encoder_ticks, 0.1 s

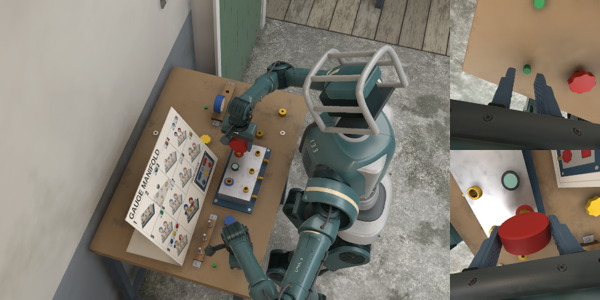R joints 58 21 -60 113 -113 115 173, 377 -58 105, 0 0 -100, 100 -7 0, 65. L joints 101 87 -125 136 -101 76 -115, 256 320 38, -11 -3 -99, 26 -97 0, 28. Torso joints 386. Base. Camera 80 984 1784, 17 -51 -85, -95 -30 -1
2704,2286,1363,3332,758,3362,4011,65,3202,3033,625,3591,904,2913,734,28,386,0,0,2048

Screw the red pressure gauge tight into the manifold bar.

2703,2287,1366,3332,758,3357,4008,80,3202,3033,625,3592,904,2913,734,28,386,0,0,2048
